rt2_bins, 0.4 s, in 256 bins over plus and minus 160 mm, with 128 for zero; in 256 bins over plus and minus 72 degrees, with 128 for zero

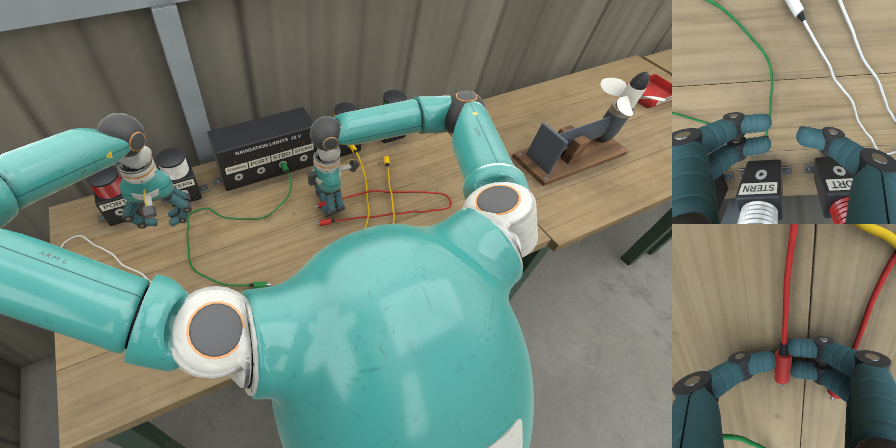R 448 -95 818, -1 0 -100, -100 -4 1, 9, tips 0 -15 128, 12 11 130, -12 12 130. L 456 278 931, 1 1 -100, 11 99 1, 22, tips 0 20 130, 12 -19 131, -12 -19 131. Base. Camera -175 189 1614, 55 -28 -79, -42 -91 2

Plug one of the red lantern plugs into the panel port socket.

0 128 128 149 129 128 112 255 128 131 127 128 125 127 128 126 127 128 128 128 128 128 128 211 128 128 128 128 128 128 128 128 128 128 128 128
